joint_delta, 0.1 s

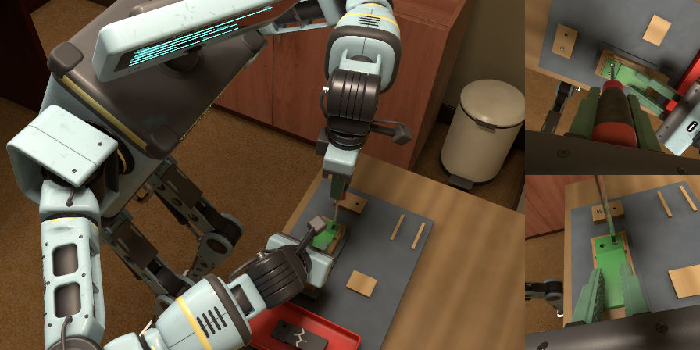R joints 108 55 -77 117 -67 50 -38, 465 -88 931, 2 79 -61, 100 -1 2, 20. L joints 149 7 -93 82 -63 94 86, 472 -30 1051, 0 0 -100, 18 -98 0, 29. Torso joints 341. Base. Camera 652 -632 1821, -31 56 -77, 88 48 0

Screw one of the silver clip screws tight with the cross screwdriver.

R501499499499498502501500 L475503528502477519209471 B500500500
